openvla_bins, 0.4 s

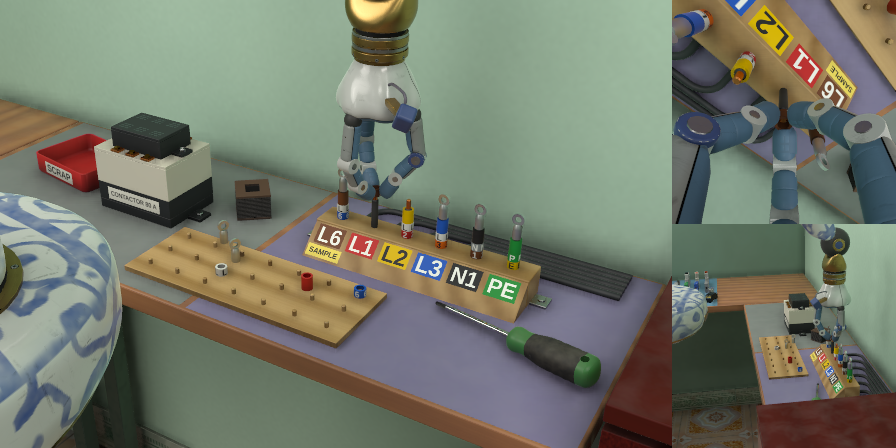R 44 -44 994, -1 88 48, -96 -14 23, 8, tips 0 -12 146, 10 6 146, -10 6 146. Base. Camera 1243, 1 -88 -48

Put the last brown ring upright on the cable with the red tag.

128 147 138 128 124 126 0 128 128 128 128 128 128 128 128 128 128 128 128
